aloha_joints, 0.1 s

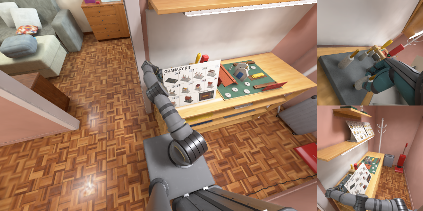R joints -19 74 -33 43 -17 64 91, 656 -67 78, 2 -16 -99, 25 -95 16, 14, tips 11 26 104, 18 53 105, 2 53 105. Torso joints 577. Base. Head -15 58. Camera 7 141 715, 51 -14 -85, -26 -97 0
[-0.326, 1.285, -0.576, 0.745, -0.288, 1.111, 1.596, 0.18, 0.011, 0.026, 0.104, 0.018, 0.053, 0.105, 0.002, 0.053, 0.105, 0.577, 0.000, 0.000, 0.000, -0.261, 1.011]

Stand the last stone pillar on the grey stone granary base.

[-0.325, 1.291, -0.575, 0.743, -0.287, 1.109, 1.599, 0.00, 0.012, 0.035, 0.102, 0.017, 0.047, 0.103, 0.003, 0.050, 0.103, 0.577, 0.000, 0.000, 0.000, -0.261, 1.011]
